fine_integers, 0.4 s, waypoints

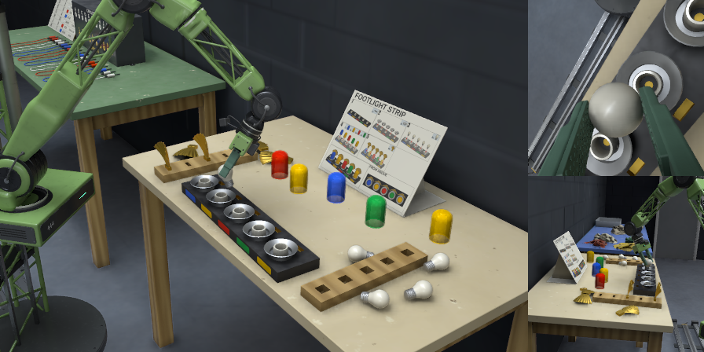R 698 60 137, -46 -22 -86, -8 98 -21, 42. Base. Camera 1202 -1546 959, -21 87 -44, 97 23 0
69789,5982,13749,336,-26345,3027,4234,0,0,0

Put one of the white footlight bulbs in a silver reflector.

61126,14180,13749,1177,-23833,3417,4117,4,-21,3
